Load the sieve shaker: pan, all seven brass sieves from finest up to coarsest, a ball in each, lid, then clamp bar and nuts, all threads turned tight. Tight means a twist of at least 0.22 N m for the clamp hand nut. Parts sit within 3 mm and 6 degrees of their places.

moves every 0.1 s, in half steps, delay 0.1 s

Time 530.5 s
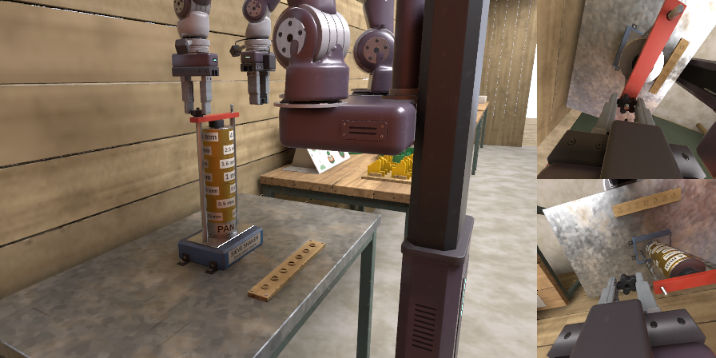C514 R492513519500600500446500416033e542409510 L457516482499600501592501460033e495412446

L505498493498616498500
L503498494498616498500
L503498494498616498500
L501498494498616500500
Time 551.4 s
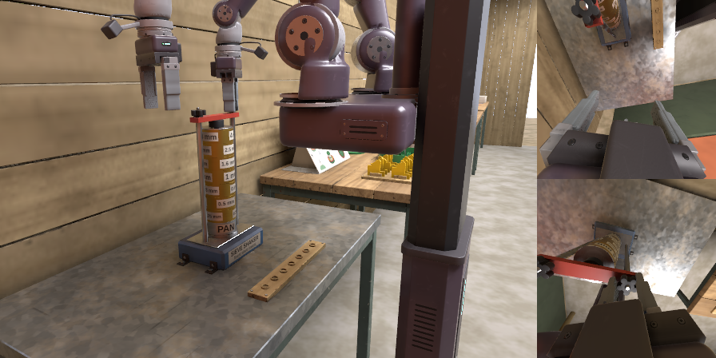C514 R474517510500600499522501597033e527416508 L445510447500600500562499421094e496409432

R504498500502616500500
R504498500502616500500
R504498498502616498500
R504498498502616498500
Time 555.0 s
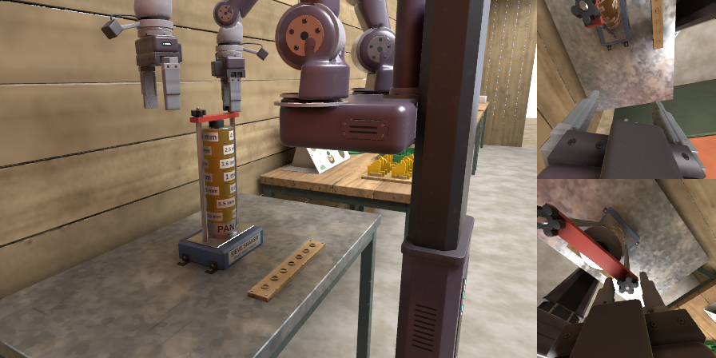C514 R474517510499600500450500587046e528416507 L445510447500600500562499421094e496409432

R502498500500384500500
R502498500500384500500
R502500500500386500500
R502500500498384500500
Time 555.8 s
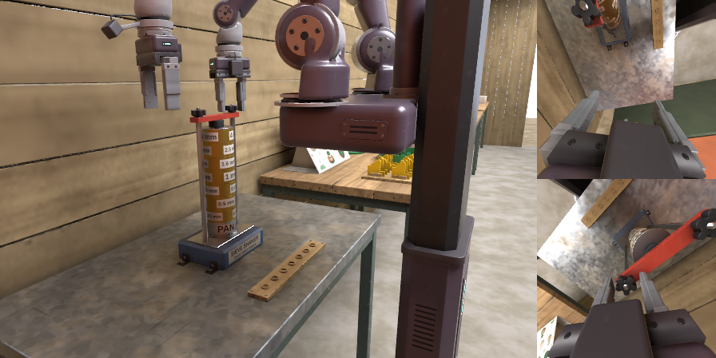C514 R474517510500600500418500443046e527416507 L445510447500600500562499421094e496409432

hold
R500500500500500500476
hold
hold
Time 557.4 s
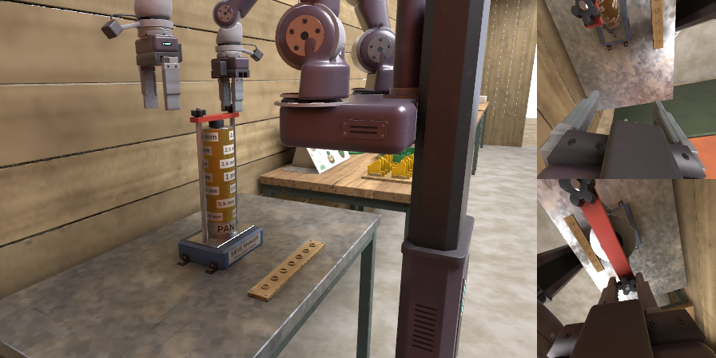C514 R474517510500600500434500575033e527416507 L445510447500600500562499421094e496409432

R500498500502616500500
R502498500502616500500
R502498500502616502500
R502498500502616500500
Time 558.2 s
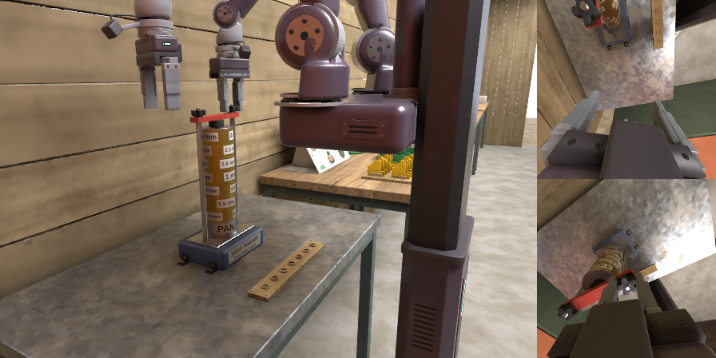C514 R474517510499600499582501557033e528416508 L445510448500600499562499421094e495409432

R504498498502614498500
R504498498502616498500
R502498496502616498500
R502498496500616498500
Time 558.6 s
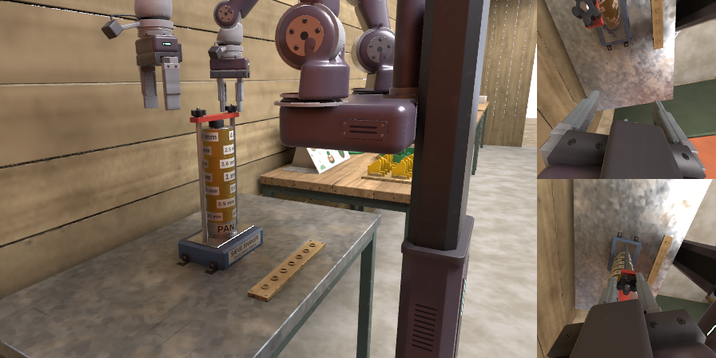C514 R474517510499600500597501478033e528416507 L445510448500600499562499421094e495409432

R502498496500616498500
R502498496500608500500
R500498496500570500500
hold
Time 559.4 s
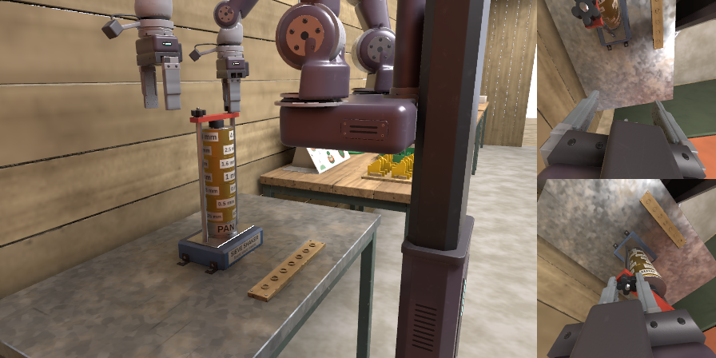C514 R474517510500600500539500408033e528416507 L445510448500600499562499421094e496409432

hold
hold
R502500500498474500500
R502500500498430500500
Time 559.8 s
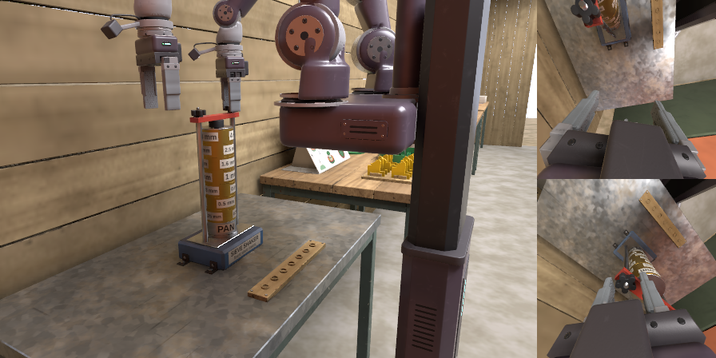C514 R474517510500600500539501408046e528416507 L445510447500600500562499421094e495409432

R502500500500398500500
R502500500500386500500
R502500500500384500500
R500500500500384500500
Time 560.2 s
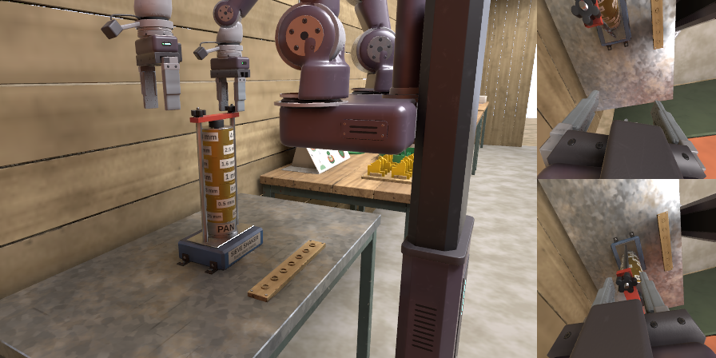C514 R474517510500600500586500449046e528416507 L445510447500600500562499421094e495409432

R500500500498384500500
R502500500498384498500
R502500500500384500500
R502498500500386500500
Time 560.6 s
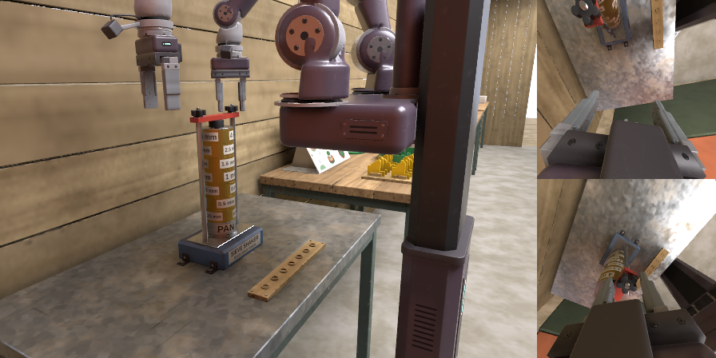C514 R474517510500600500595500531046e528416507 L445510447500600500562499421094e495409432

R502498500500386500500
R500500500498384500500
R500500500498384500500
R502500502500384500500
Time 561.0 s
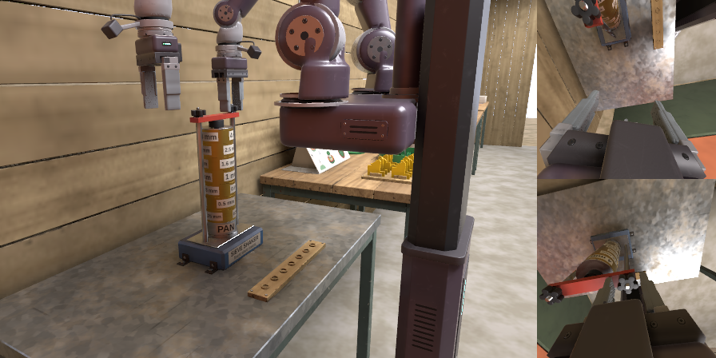C514 R474517510500600500541500591046e528416507 L445510447500600500562499421094e495409432

R502498502500384500500
R502500500500386500500
R500500500500386500500
R502500500500384500500
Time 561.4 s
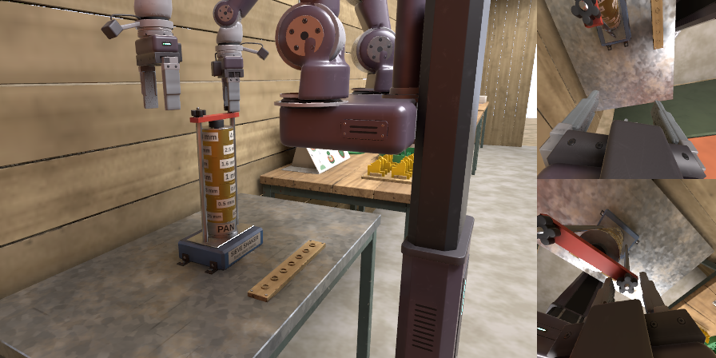C514 R474517510500600500460500592046e528416507 L445510447500600500562499421094e496409432

R502498500500384500500
R502498500500386500500
R500500500498384500500
R500500500498384500500
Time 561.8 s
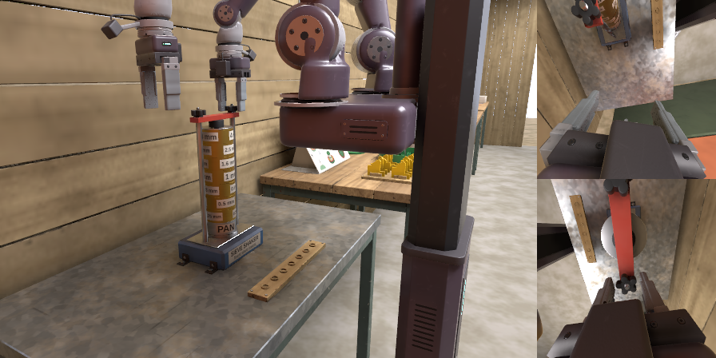C514 R474517510500600500405500532046e528416507 L445510447500600500562499421094e496409432

R502500500500386500500
R502498500500386500500
R502498500500410500500
R502500500500454500500
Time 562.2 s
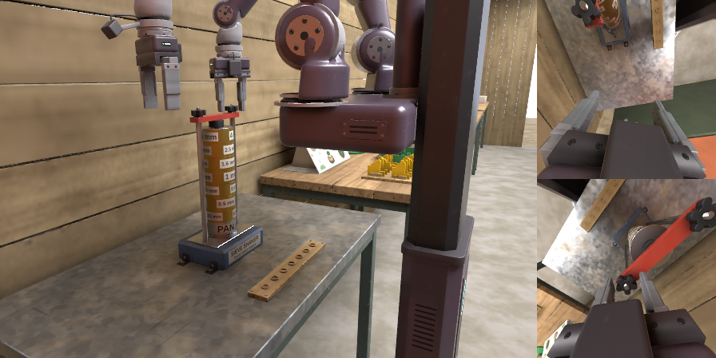C514 R474517510500600500413500451046e528416507 L445510447500600500562499421094e496409432

R502500500500486500500
hold
R500500500500502500476
hold
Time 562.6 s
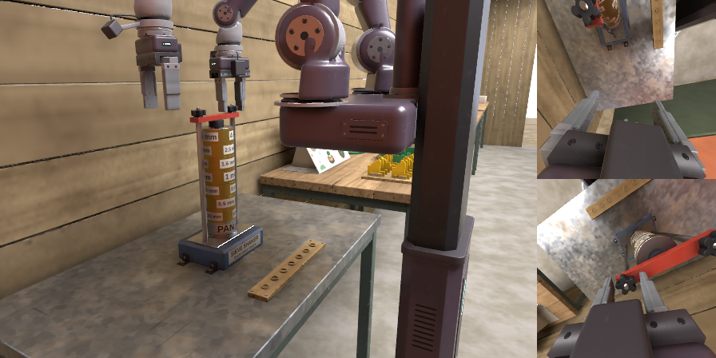C514 R474517510500600500425500434046e528416507 L445510447500600500562499421094e496409432

hold
hold
R498500498500524502500
R498500498500568502500
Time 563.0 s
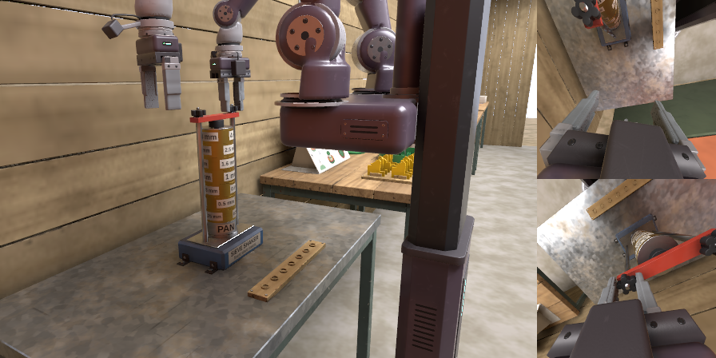C514 R475517510501600500425501434033e527416507 L445510448500600500562499421094e495409432

R498498498500604502500
R498498498500616502500
R498498498500616502500
R498498500502616502500
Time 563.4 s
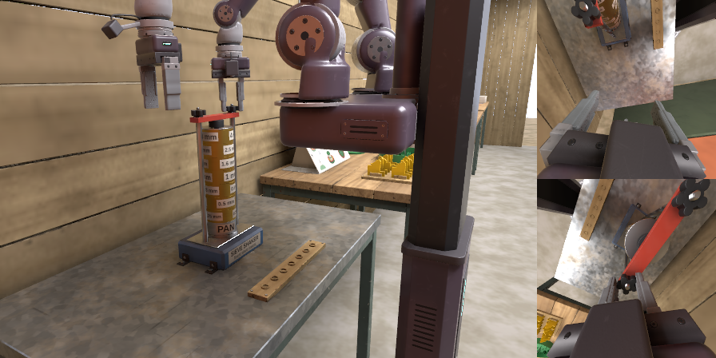C514 R475517510500600500400500491033e528416507 L445510447500600500562499421094e496409432

R498498500502618502500e496494500 Le500502500
R498498500502618502500
R500498500500616502500
R500498500500616502500
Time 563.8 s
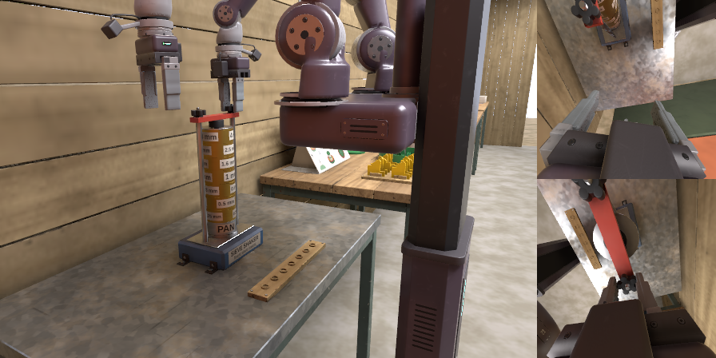C514 R474517510500600500427500568033e527415507 L445510447500600500562499421094e496409432

R500498500502616500500
R500498500502616500500
R500498500502616502500
R502498500502616502500
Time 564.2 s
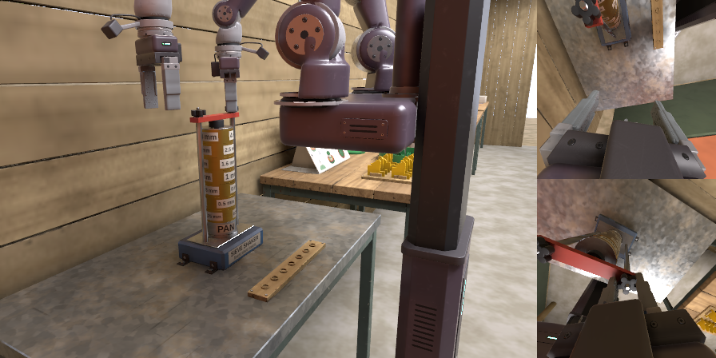C514 R474517510500600500502500600033e527415507 L445510447500600500562499421094e496409432

R502498500502616500500
R502498500502616500500
R502498500502616500500
R502498500502614500500
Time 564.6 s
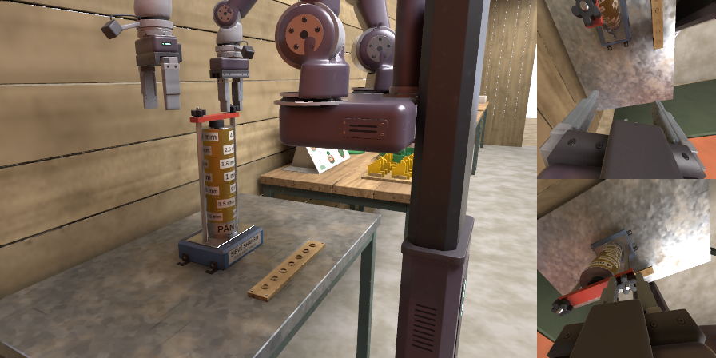C514 R474517510500600500576501565033e527415507 L445510448500600500562499421094e496409432

R502498498502616500500
R502498498502616498500
R502498498500616498500
R502498498500616498500
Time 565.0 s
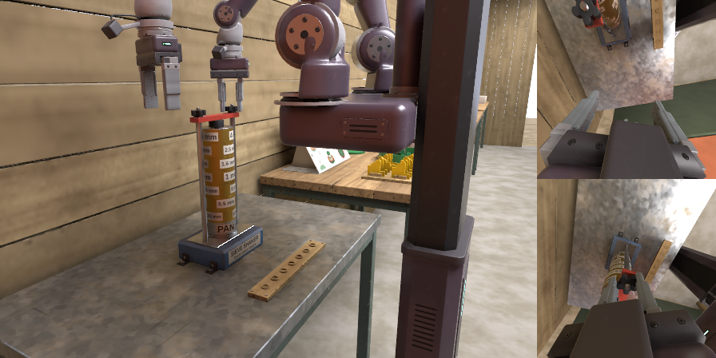C514 R474517510499600500599501488033e527415507 L445510448500600499562499421094e496409432

R502498498500616498500
R502498496500616498500
R502498496500592498500
R502498496500548500500
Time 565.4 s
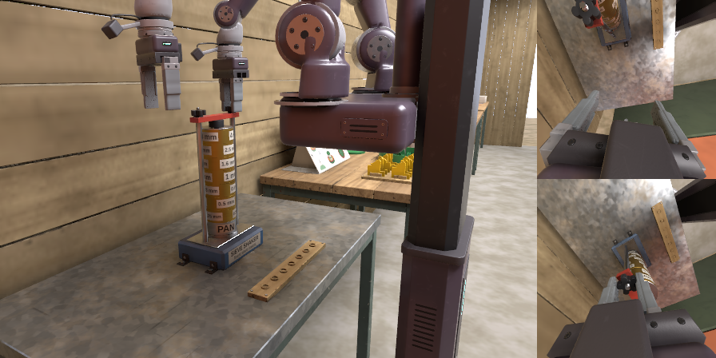C514 R474517510500600500558500418033e527415508 L445510448500600499562499421094e496409432

hold
hold
hold
R500498496500502500513
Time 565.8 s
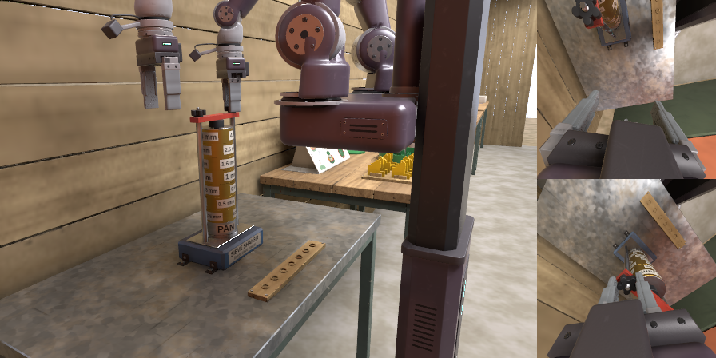C514 R475517510500600500541500409033e527415507 L445510448500600499562499421094e496409432

hold
hold
hold
R502482500500496500500
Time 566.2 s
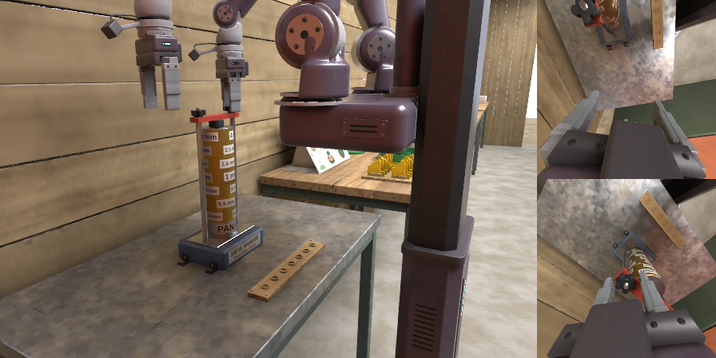C514 R474517510500600500540500408046e527415507 L445510447500600500562499421094e496409432

R500450500500486500500
R513436511500474500500
R535448531498468500500
R556476553498470500500
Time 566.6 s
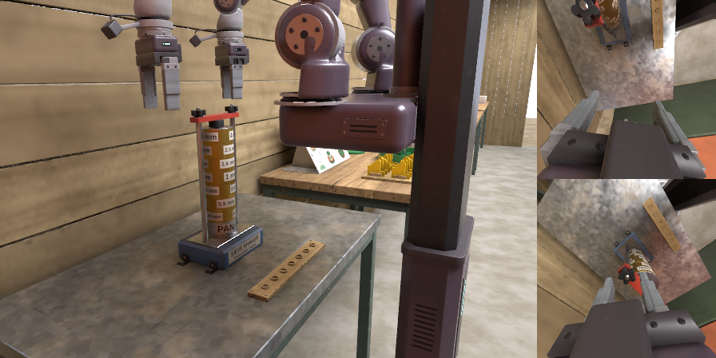C514 R476508511500600500551501414046e532412507 L445510447500600500562499421094e496409432

R569506565500476500500
R567524562502486498540
R553526547502494498540
R533520529500498498533
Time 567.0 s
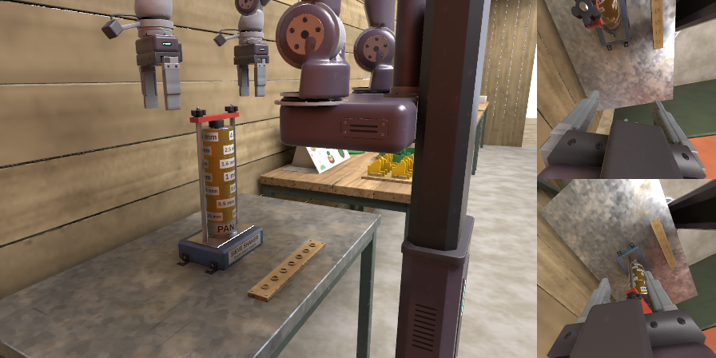C514 R489509524500600500563500422076e541409511 L445510448500600500562499421094e496409432

R515510513
hold
R502500500502500500500
R500500500
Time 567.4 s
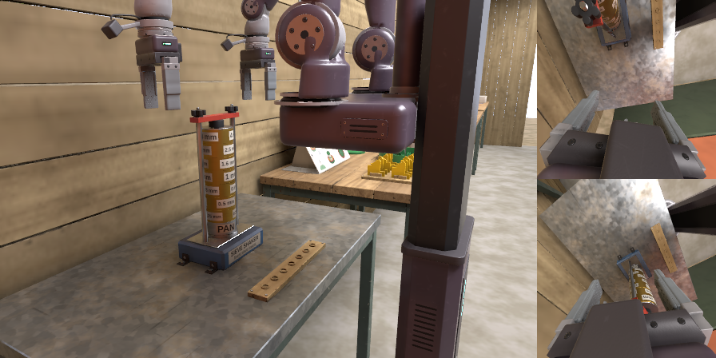C514 R492511526500600500564500423094e542409512 L445510447500600500562499421094e496409432

hold
hold
R502500500
hold
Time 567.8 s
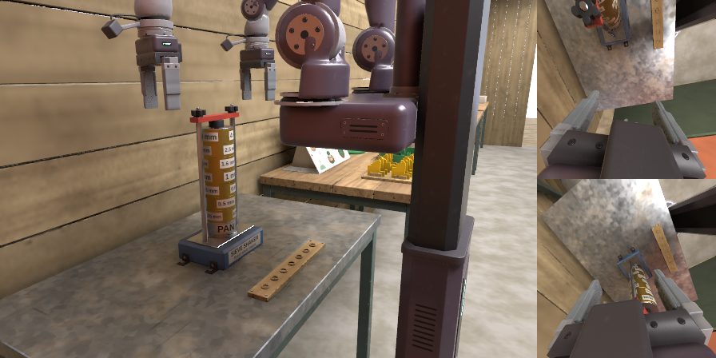C514 R491511526500600500564500423094e542409512 L445510447500600500562499421094e496409432

hold
hold
hold
hold
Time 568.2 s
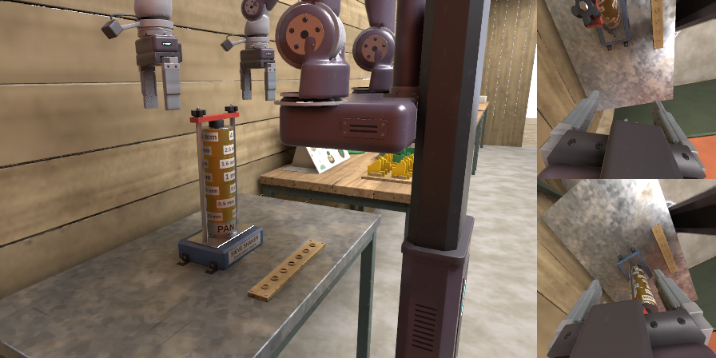C514 R492511526500600500564500423094e542409512 L445510447500600500562499421094e496409432

done
